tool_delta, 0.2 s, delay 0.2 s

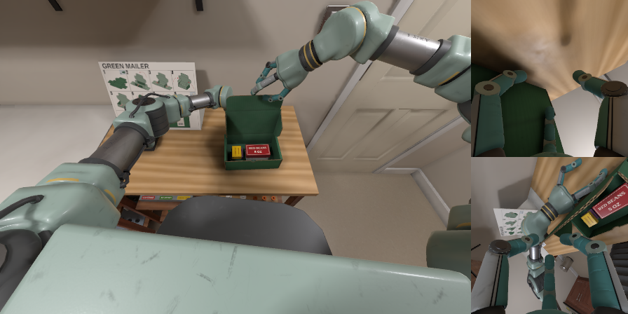R 79 300 449, -60 74 31, 3 41 -91, 40, tips 0 -28 146, 24 14 147, -24 14 147. L 92 562 521, 60 80 2, 4 -5 100, 83, tips 0 50 147, 43 -25 146, -43 -25 147. Base. Head 6 56. Camera 1459, 0 84 55, 100 0 0

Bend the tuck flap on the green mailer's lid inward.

R528509541494500504483t500509500i492495500m508495500 L500500500500500500501t500500500i500500500m499499500 B500500500
